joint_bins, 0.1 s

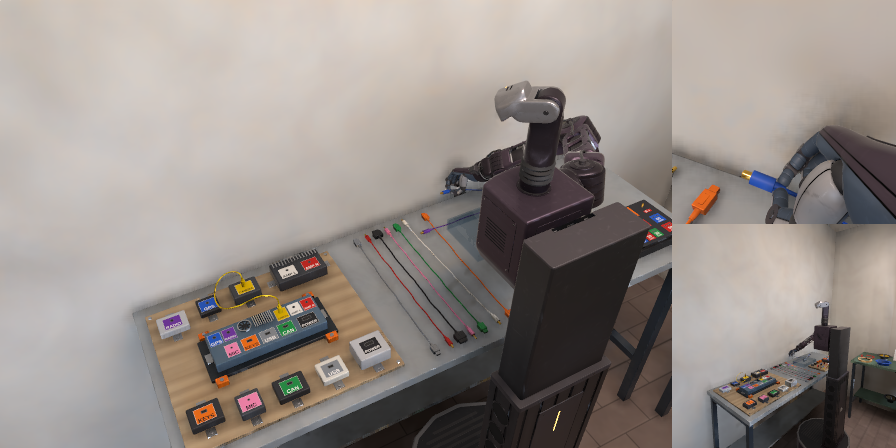R joints 77 47 -120 78 43 -1 94, 575 -178 69, 4 56 -83, 100 -5 1, 0, tips 14 29 91, 16 44 92, 6 38 53, -8 34 48, -18 35 43. Torso joints 771. Base. Camera -704 766 1311, 70 -30 -65, -44 -90 -6

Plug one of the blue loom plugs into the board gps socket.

145 130 116 137 134 126 130 0 128 130 127 129 126 127 128 128 128 128 128 128 128 128 128 128 128 128 128
